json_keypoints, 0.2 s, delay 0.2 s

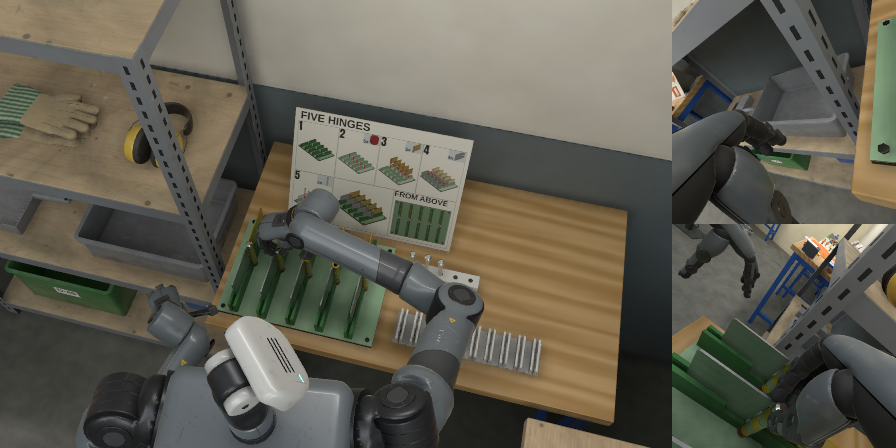R 544 81 118, 0 0 -100, 16 99 0, 8, tips 17 35 124, 25 60 125, 6 60 125, -13 40 65. L 386 295 56, 0 0 -100, -82 -57 0, 96, tips 17 13 122, 29 -106 123, 6 -107 125, -18 -107 121. Base. Camera -193 -179 1537, 50 8 -86, 11 -99 -3
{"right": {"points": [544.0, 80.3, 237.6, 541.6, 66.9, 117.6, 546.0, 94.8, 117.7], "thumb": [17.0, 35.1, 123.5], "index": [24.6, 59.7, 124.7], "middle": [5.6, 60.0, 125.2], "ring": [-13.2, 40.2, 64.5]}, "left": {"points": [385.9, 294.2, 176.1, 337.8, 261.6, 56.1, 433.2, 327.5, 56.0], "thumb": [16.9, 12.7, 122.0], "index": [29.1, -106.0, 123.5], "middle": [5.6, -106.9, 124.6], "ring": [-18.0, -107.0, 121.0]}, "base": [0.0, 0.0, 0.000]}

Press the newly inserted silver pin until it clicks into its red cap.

{"right": {"points": [543.5, 81.2, 244.3, 541.8, 71.8, 124.2, 544.9, 91.6, 124.3], "thumb": [16.9, 40.4, 122.3], "index": [24.6, 56.7, 123.7], "middle": [5.6, 55.5, 124.0], "ring": [-13.2, 40.3, 60.0]}, "left": {"points": [385.7, 294.0, 176.1, 337.7, 261.4, 56.2, 433.1, 327.4, 56.1]}}
